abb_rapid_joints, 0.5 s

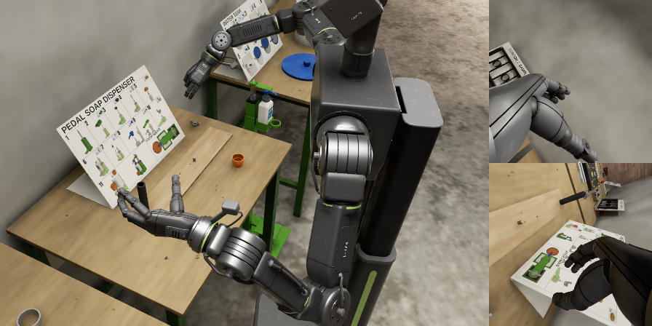R joints 67 81 -86 94 118 -37 -89, 503 -403 1050, 44 -15 -89, 29 96 -1, 40, tips 13 13 105, 20 65 106, 5 65 105, -8 34 55, -18 33 50. L joints -2 31 47 130 85 -53 69, 419 366 1353, 55 -82 17, -83 -56 -7, 81, tips 13 10 103, 18 -89 104, 3 -89 105, -11 -90 102, -24 -88 86. Torso joints 869. Base. Camera 206 925 1934, 6 -74 -67, -99 -10 3
T_ROB_R: MoveAbsJ [67.4,81.3,-85.6,94.1,118.0,-36.6,-89.2], vmax, fine, tool0;
T_ROB_R: g_MoveTo 39.9;
T_ROB_R: Set_thumb [13.1,12.8,104.6];
T_ROB_R: Set_index [19.7,65.2,105.6];
T_ROB_R: Set_middle [4.9,65.4,105.2];
T_ROB_R: Set_ring [-8.0,33.9,55.3];
T_ROB_R: Set_little [-17.6,33.3,49.7];
T_ROB_L: MoveAbsJ [-1.6,31.2,47.3,129.8,85.1,-53.4,69.4], vmax, fine, tool0;
T_ROB_L: g_MoveTo 80.6;
T_ROB_L: Set_thumb [12.6,10.3,103.3];
T_ROB_L: Set_index [17.8,-89.0,104.3];
T_ROB_L: Set_middle [3.3,-89.5,105.3];
T_ROB_L: Set_ring [-10.6,-90.1,102.1];
T_ROB_L: Set_little [-23.6,-87.9,85.7];
Set_torso [868.7];
Set_base [0.0,0.0,0.0];

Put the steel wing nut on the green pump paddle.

T_ROB_R: MoveAbsJ [67.5,82.7,-85.6,96.2,117.5,-36.0,-88.5], vmax, fine, tool0;
T_ROB_R: g_MoveTo 39.8;
T_ROB_R: Set_thumb [13.2,12.9,104.6];
T_ROB_R: Set_index [19.6,65.2,105.6];
T_ROB_R: Set_ring [-8.1,34.0,55.5];
T_ROB_R: Set_little [-18.3,33.4,49.0];
T_ROB_L: MoveAbsJ [-2.3,30.8,49.1,130.6,86.3,-54.0,69.3], vmax, fine, tool0;
Set_base [59.9,-21.4,0.0];
